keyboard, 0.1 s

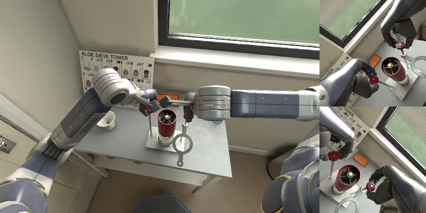R 106 438 304, 0 100 0, 8 0 100, 23, tips 15 28 124, 24 66 125, 6 65 125, -10 40 66, -21 40 59. L -43 440 330, 1 100 -1, -50 0 -87, 21, tips 16 -29 124, 24 -65 125, 5 -65 125, -10 -43 56, -22 -42 51. Base. Head -5 52. Camera 683, 0 78 62, 100 0 0

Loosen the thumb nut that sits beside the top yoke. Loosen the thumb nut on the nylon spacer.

R> q5 x18 thumb 2 6 -8 index 0 -4 -4 middle 0 -4 -4 little 1 0 0 L> x15
